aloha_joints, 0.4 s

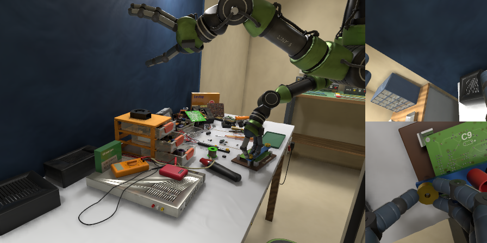R joints -38 -7 75 30 -34 135, 342 24 59, 0 0 -100, -45 -89 0, 14, tips 0 -16 144, 12 16 146, -12 14 146. L joints 35 -6 124 32 -75 7, 561 444 495, 93 35 -9, 12 -54 -83, 126, tips 0 75 145, 12 -74 147, -12 -74 147. Torso joints 833. Base. Camera 170 945 475, 45 -84 -30, -87 -49 3
[0.605, -0.103, 2.156, 0.561, -1.306, 0.118, 1.00, 0.000, 0.075, 0.145, 0.012, -0.074, 0.147, -0.012, -0.074, 0.147, -0.665, -0.127, 1.304, 0.519, -0.589, 2.354, 0.11, 0.000, -0.016, 0.144, 0.012, 0.016, 0.146, -0.012, 0.014, 0.146, 0.833, 0.000, 0.000, 0.000]

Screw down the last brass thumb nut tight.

[0.605, -0.103, 2.155, 0.562, -1.306, 0.118, 1.00, 0.000, 0.075, 0.145, 0.012, -0.074, 0.147, -0.012, -0.074, 0.147, -0.659, -0.125, 1.304, 0.544, -0.606, 2.299, 0.16, 0.000, -0.020, 0.144, 0.012, 0.020, 0.146, -0.012, 0.018, 0.146, 0.833, 0.000, 0.000, 0.000]
